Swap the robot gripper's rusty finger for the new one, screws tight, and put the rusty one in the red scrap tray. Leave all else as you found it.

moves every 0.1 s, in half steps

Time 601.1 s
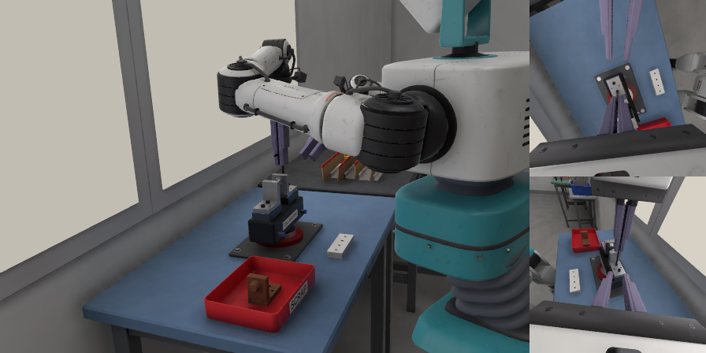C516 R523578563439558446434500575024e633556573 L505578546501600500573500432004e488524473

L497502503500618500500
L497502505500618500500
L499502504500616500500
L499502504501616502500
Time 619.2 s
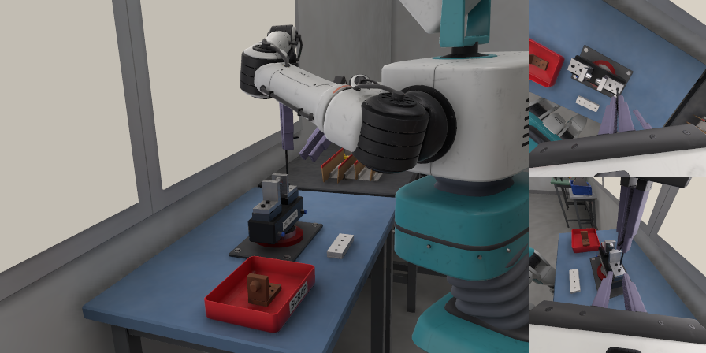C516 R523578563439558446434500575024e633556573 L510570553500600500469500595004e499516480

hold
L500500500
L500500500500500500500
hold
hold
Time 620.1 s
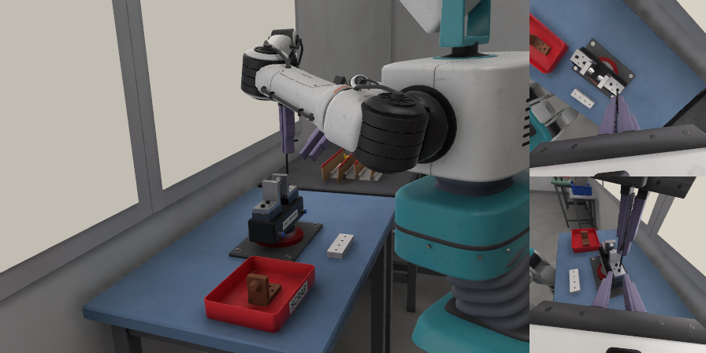C516 R523578563439558446434500575024e633556573 L510573553499600499459500591004e499517481

L500516500
L500514500
L500512500
L500510500
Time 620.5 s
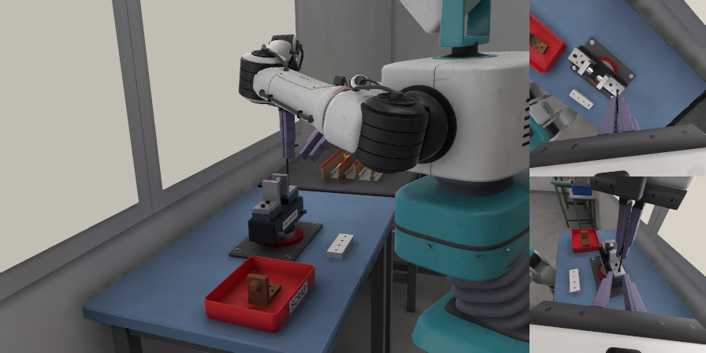C516 R523578563439558446434500575024e633556573 L510576553500600500458500591004e498519480

L500510500
L500508500
L500506500
hold
hold
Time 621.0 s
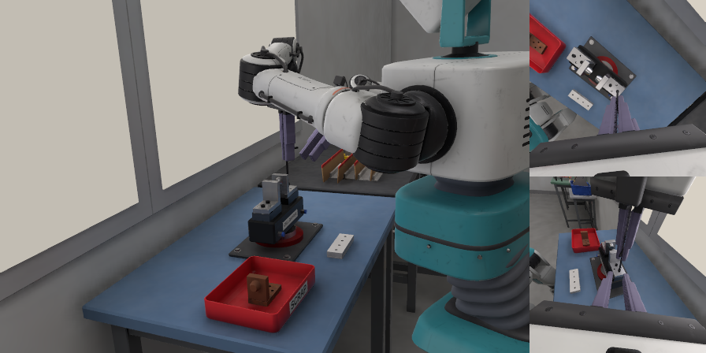C516 R523578563439558446434500575024e633556573 L510577553499600500458500591004e497520480

L501502497500548500500
L501502496500596500500
L501502496500614500500
L499502496500614500500
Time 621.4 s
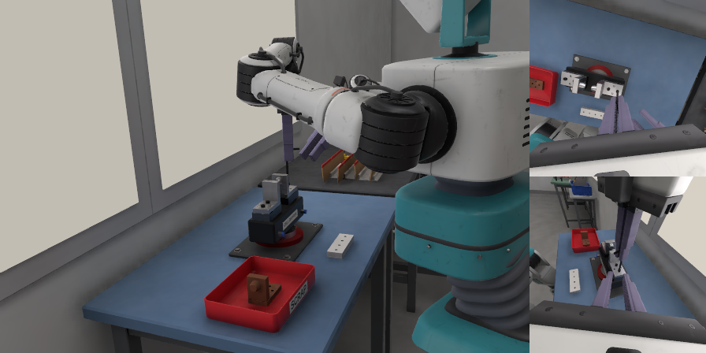C516 R523578563439558446434500575024e633556573 L510577553499600500503500600004e496520480

L499502496500614500500
L497502497500616500500
L497502497500616500500
L495502497500614500500
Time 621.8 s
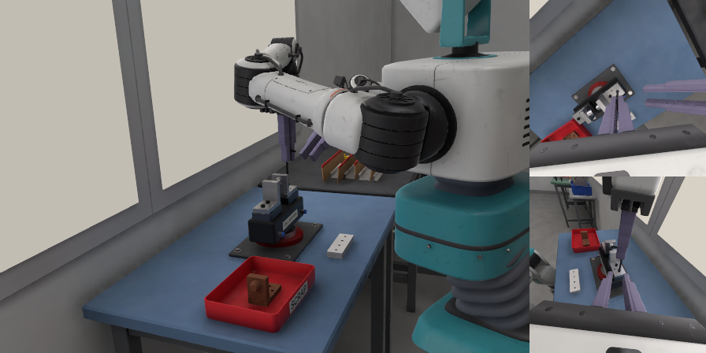C516 R523578563439558446434500575024e633556573 L510577552499600501584500554004e495521479

L495502497499614498500
L496502499498616501500
L496502501498616501500
L494502502500614500500
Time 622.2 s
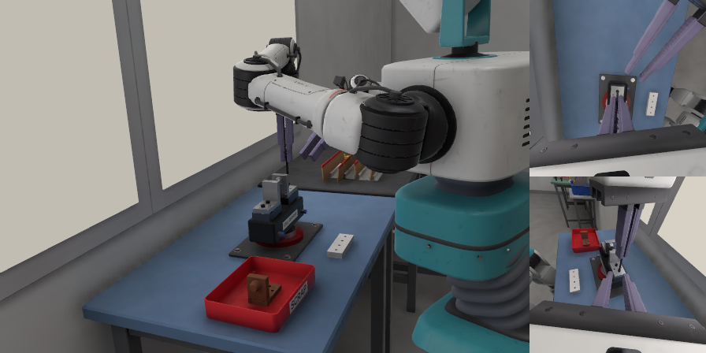C516 R523578563439558446434500575024e633556573 L509577552500600500595500470004e495522479

L494502502499614498500
L497502503500616500500
L497502503500616500500
L497502505500616500500
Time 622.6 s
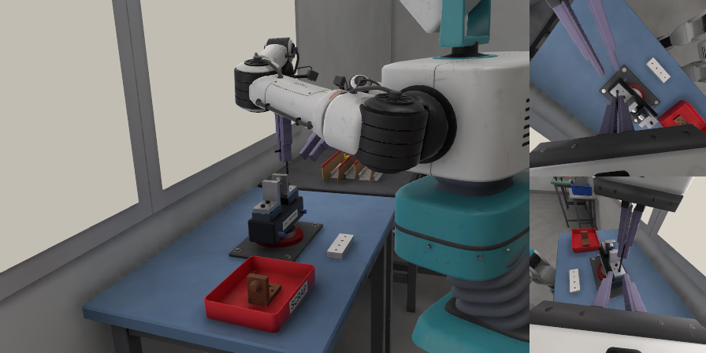C516 R523578563439558446434500575024e633556573 L508577552500600500539500408004e495523479

L499502504500614500500
L501502504500614500500
L501502504500616500500
L502502506500616500500
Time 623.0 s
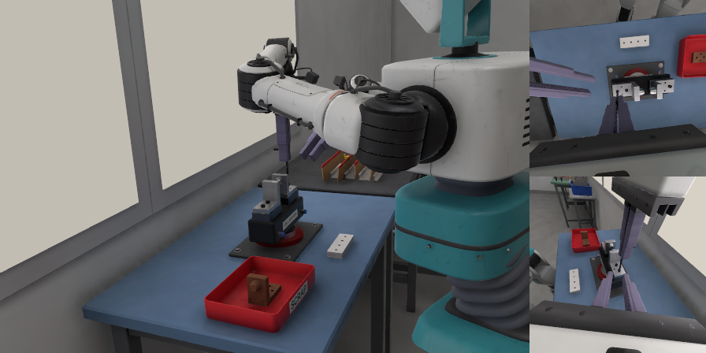C516 R523578563439558446434500575024e633556573 L508577553500600499455500411004e497523481

L503502503500616500500
L503502503500614500500
L505502503500614500500
L504500501500608500500
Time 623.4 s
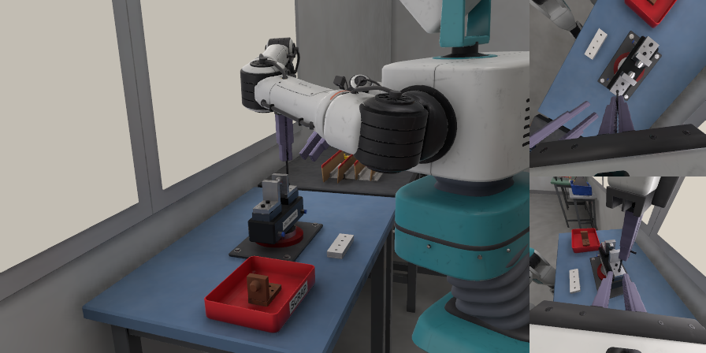C516 R523578563439558446434500575024e633556573 L509577554500600499403500476004e498523482

L504494501500568500500
L502486499500516500500
L498486501500454500500
L496494499500406500500
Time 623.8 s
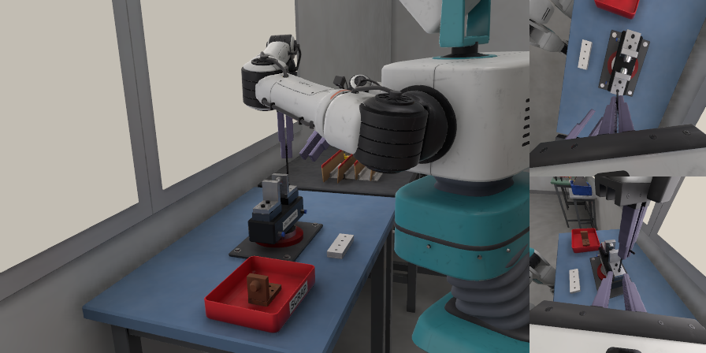C516 R523578563439558446434500575024e633556573 L509575554500600499400500491004e499522482

L495500497500386500500
L495500497500384500500
L497500497500384500500
L497500497500384500500
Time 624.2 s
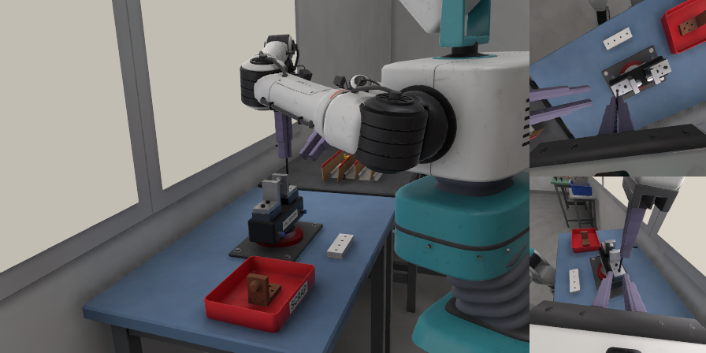C516 R523578563439558446434500575024e633556573 L508575554500600499442499418004e498522481

L499500496500384500500
L500500494500382500500
L500500494500382500500
L501500496500384500500
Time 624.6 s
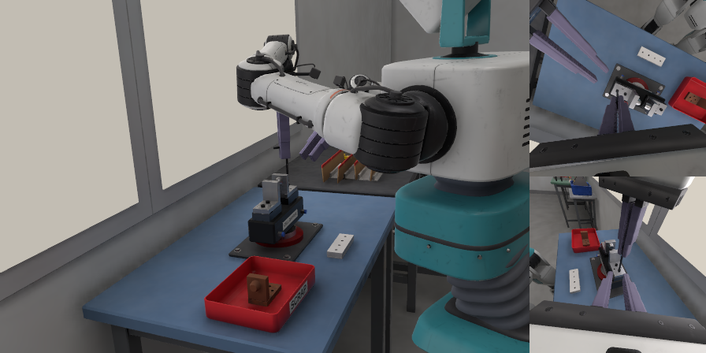C516 R523578563439558446434500575024e633556573 L508576552500600500527499404004e496521480

L504500499500384500500
L509500501500382500500
L509498503500382500500
L508498506500382500500
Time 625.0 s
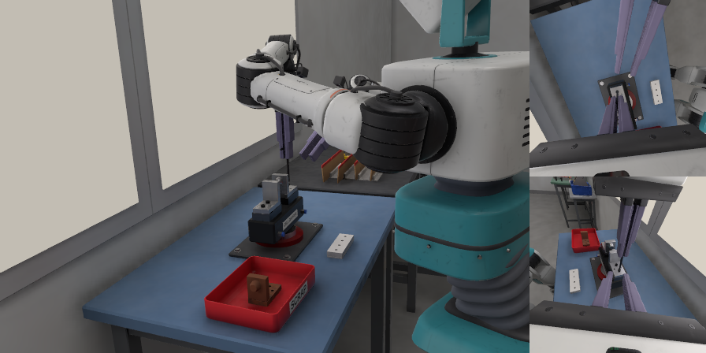C516 R523578563439558446434500575024e633556573 L509575553500600500591500459004e496521480

L506500506500382500500
L504502505500384500500
L501500502500384500500
L500500500500382500500
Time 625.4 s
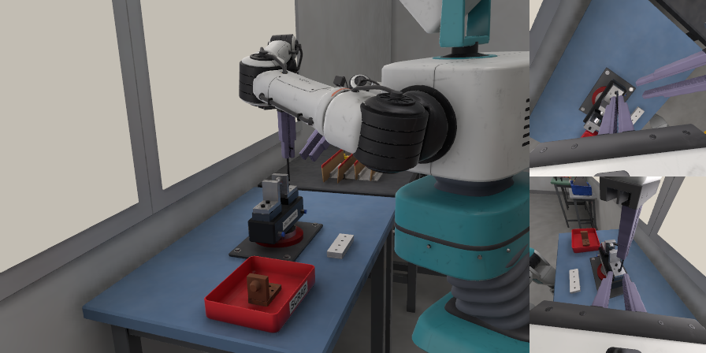C516 R523578563439558446434500575024e633556573 L510575554500600500589500545004e497520480

L500500500500382500500
L500500500500382500500
L500500500498382501500
L500500500498384501500
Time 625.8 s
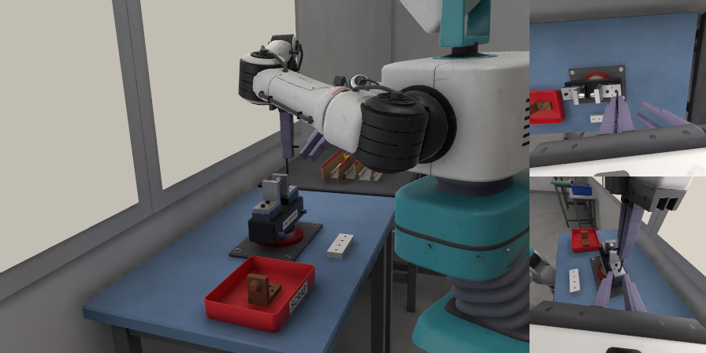C516 R523578563439558446434500575024e633556573 L510576554500600500521500598004e498519480

L500498500500384500500
L500500500501390502500
L499504498500432500500
L500508500500476500500
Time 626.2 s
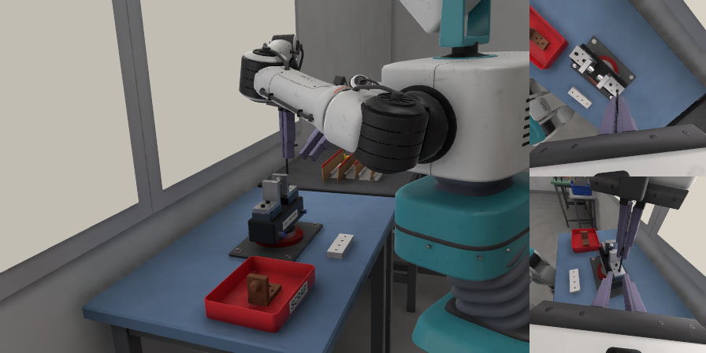C516 R523578563439558446434500575024e633556573 L510576553499600500451500587004e498518480

L500510500
L500510500
hold
hold
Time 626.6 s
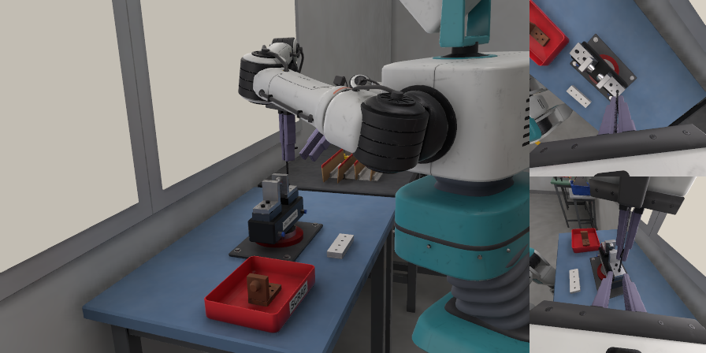C516 R523578563439558446434500575024e633556573 L510577553499600500450500586004e498519480

L501502497500548500500
L501502496500598500500
L501502496500616500500
L499502496497616499500
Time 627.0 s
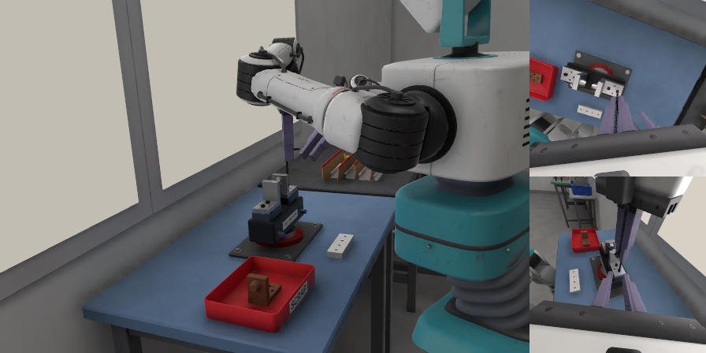C516 R523578563439558446434500575024e633556573 L510577553499600500505500600004e496520480

L498502494498616501500
L498502494500618500500
L496502495500618500500
L495502497499618498500
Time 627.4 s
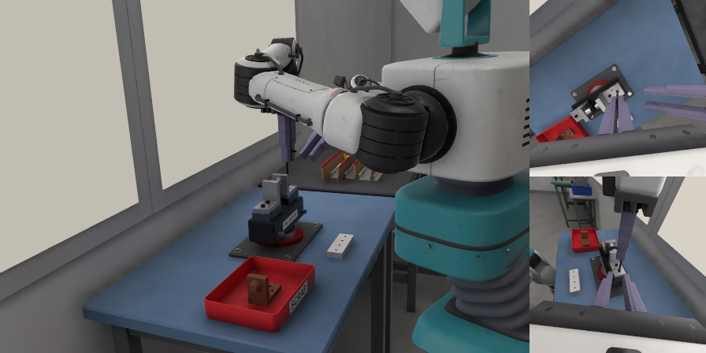C516 R523578563439558446434500575024e633556573 L510577552499600501580500559004e495521479

L495502497499616498500
L496502499500616500500
L496502499500618500500
L496502501498618501500
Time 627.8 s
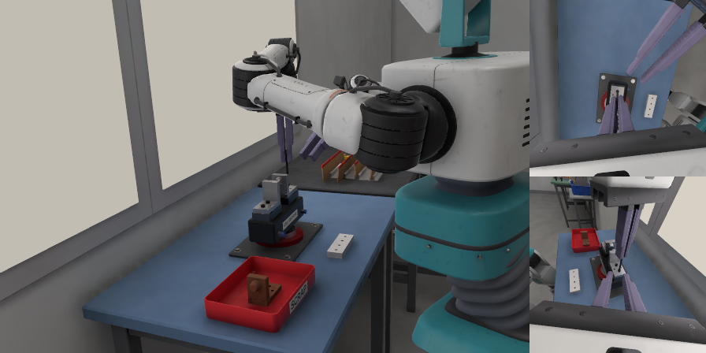C516 R523578563439558446434500575024e633556573 L509577552500600501597500475004e494522479

L496502501498618501500
L497502503500618500500
L497502503500616500500
L497502505500616500500
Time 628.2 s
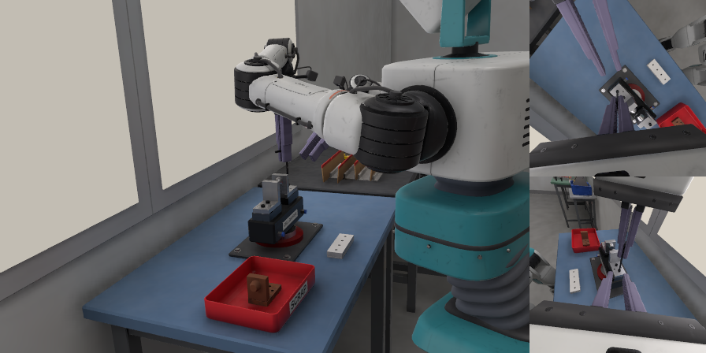C516 R523578563439558446434500575024e633556573 L508577552500600500543500410004e495522479

L499502504500618500500
L499502504500618500500
L502502506500618500500
L502502506498618501500
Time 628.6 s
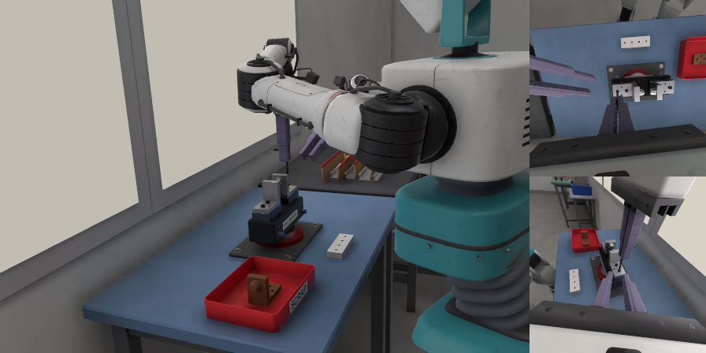C516 R523578563439558446434500575024e633556573 L508577553501600500467500406004e497523481

L503502503500618500500
L503502503500616500500
L505502503500616500500
L504500501500610500500
